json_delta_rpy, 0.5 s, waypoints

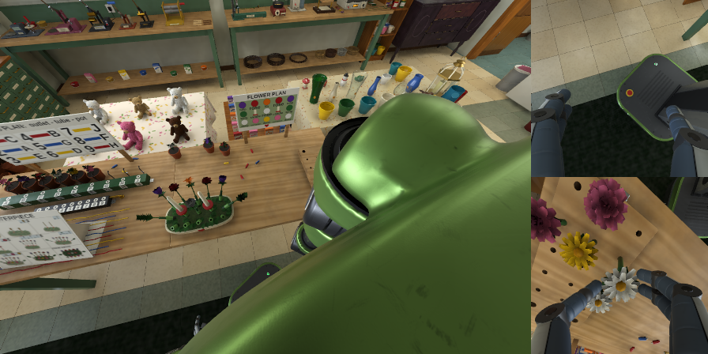R 268 -647 988, 11 1 -99, -18 98 -1, 48, tips 0 -33 145, 12 32 147, -12 33 146. L 159 230 706, 30 -34 -89, -78 -62 -3, 126, tips 0 75 145, 12 -74 147, -12 -74 147. Base. Head -42 57. Camera 99 -63 1811, 40 -35 -85, -67 -75 0

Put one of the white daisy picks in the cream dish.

{"right": {"position": {"x": 33.3, "y": 76.4, "z": 58.5}, "rotation": {"roll": -2.9, "pitch": 4.2, "yaw": 9.8}, "grip": 0.26, "thumb": {"thumb_x": 0.0, "thumb_y": 5.4, "thumb_z": -0.7}, "index": {"index_x": 0.0, "index_y": -3.9, "index_z": -0.5}, "middle": {"middle_x": 0.0, "middle_y": -4.3, "middle_z": -0.6}}, "left": {"position": {"x": 0.0, "y": 0.2, "z": 0.0}}, "base": {"forward": -0.1, "left": 0.0, "turn_left": 0.0}}
